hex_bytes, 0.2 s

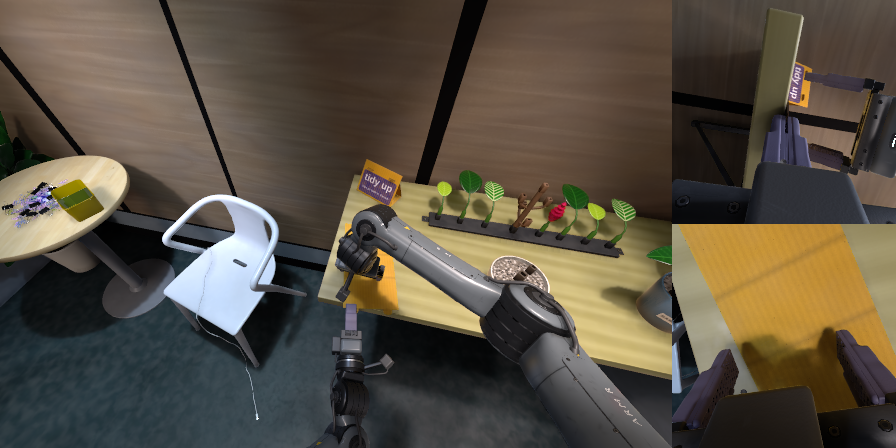R 69 680 419, 12 93 36, 96 -1 -30, 94. L 40 719 323, 5 -1 100, 0 -100 -1, 0. Base. Camera 720, 0 75 66, 100 0 0

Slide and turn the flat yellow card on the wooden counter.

8008008008008008000008368057F27FD7AA7FEFFF800800800
